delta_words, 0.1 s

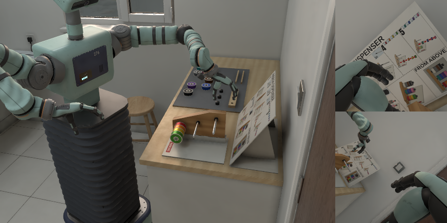R -276 535 852, 49 87 8, 85 -50 14, 81, tips 13 -10 103, 18 89 104, 3 90 105. L 208 635 1178, 3 100 -5, -100 3 8, 66, tips 13 0 104, 18 -78 105, 3 -79 105. Base. Camera 875, -2 51 86, 100 5 0

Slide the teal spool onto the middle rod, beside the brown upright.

R near 1t500500500i500500500m500500500 L left 1 near 1 tipaway 0 open 1t500499500m500499500 B500502504
